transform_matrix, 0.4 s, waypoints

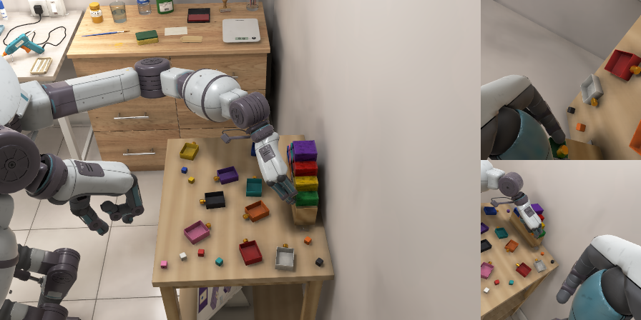R 545 -315 1208, 0 1 -100, 91 42 0, 11, tips 21 35 153, 23 80 154, 9 54 92. L 910 10 900, 50 -7 -86, -9 99 -14, 11, tips 21 -36 153, 23 -81 155, 9 -54 92. Base. Camera 744 -831 1834, 3 72 -69, 100 -5 -1
right matrix: -0.418 0.908 0.002 0.545 0.908 0.418 0.005 -0.315 0.004 0.004 -1.000 1.208; gripper: 0.011; thumb: 0.021 0.035 0.153; index: 0.023 0.080 0.154; middle: 0.009 0.054 0.092
left matrix: -0.862 -0.090 0.498 0.910 -0.146 0.987 -0.074 0.010 -0.485 -0.136 -0.864 0.900; gripper: 0.011; thumb: 0.021 -0.036 0.153; index: 0.023 -0.081 0.155; middle: 0.009 -0.054 0.092
base: 0.000 0.000 0.000

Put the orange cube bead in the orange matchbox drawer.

right matrix: -0.430 0.903 -0.004 0.545 0.903 0.430 0.002 -0.315 0.003 -0.002 -1.000 1.208; gripper: 0.012; thumb: 0.022 0.035 0.153
left matrix: -0.853 -0.184 0.489 0.888 -0.226 0.974 -0.027 0.007 -0.471 -0.134 -0.872 0.948; middle: 0.009 -0.054 0.093
